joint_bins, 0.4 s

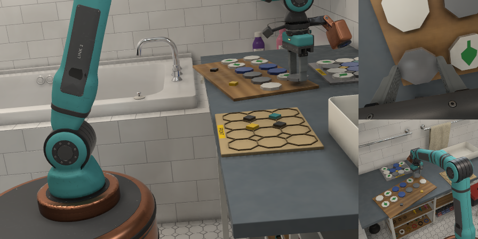R joints 18 13 101 0 66 -13, 730 -216 39, 0 0 -100, 8 100 0, 57. Camera 16 -1504 415, 24 92 -32, 95 -29 -9

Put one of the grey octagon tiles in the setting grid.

153 122 132 128 131 114 109
